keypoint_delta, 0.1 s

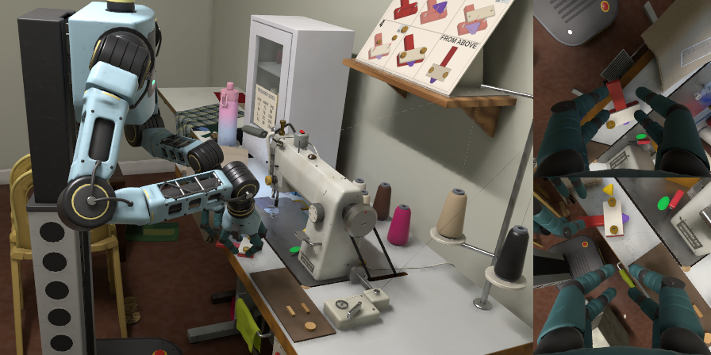R -1 643 1097, 9 91 41, 98 0 -22, 17, tips 19 -16 131, 19 17 131, -19 16 131, -19 -16 131. L -62 681 1249, 22 96 20, 37 -27 89, 34, tips 19 25 131, 19 -25 131, -19 -26 131, -19 25 131. Base. Camera 738, 3 39 92, 100 -8 0

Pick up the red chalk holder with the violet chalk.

R500500500505500499496501501t500500500i500500500m500500500r500500500 L539510518444523468463497450i500500500m500500500r500500500 B500500500
